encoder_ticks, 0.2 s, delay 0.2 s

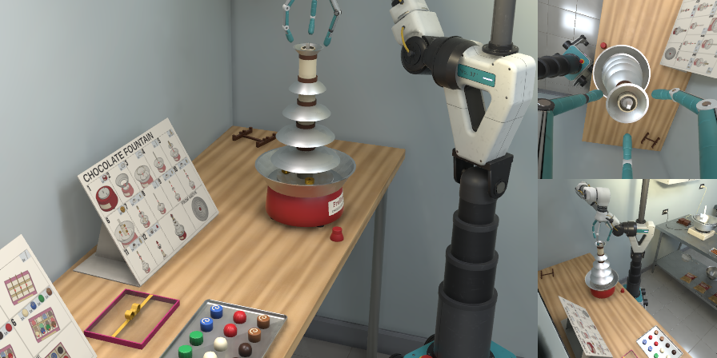R joints 13 138 11 104 -44 99 -89, 322 -339 503, 2 -9 -100, 28 -95 10, 90, tips 0 -51 200, 44 25 199, -45 26 199. Torso joints 388. Base. Camera 1681 1311 1078, -54 -73 -42, -80 60 0
2199,3613,2174,3237,1550,3170,1031,90,0,-51,200,44,25,199,-45,26,199,388,0,0,2048

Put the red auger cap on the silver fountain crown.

2199,3619,2175,3227,1555,3177,1024,90,0,-51,200,44,25,199,-45,26,200,389,0,0,2048
